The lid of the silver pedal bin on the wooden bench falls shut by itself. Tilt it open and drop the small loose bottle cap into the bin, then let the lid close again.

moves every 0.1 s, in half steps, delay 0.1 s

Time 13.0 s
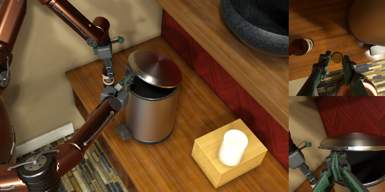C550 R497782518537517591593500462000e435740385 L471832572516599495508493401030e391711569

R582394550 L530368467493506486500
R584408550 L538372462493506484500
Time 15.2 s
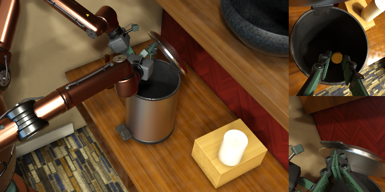C550 R518755531538517591592500462000e421733422 L504794539551584479492481402030e388705565

L518556491500500498516
L510532494
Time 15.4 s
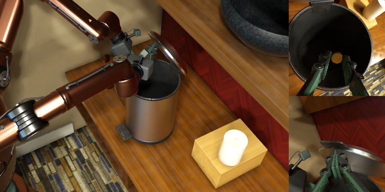C550 R518755531538517591592500462000e421733422 L506800538551584480493481402030e392708567

L504516496
hold
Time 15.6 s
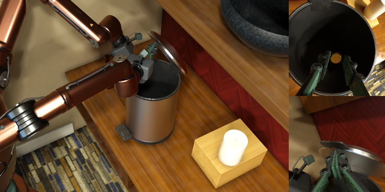C550 R518755531538517591592500461000e421733422 L507804538551583480492481402037e394710567

hold
hold
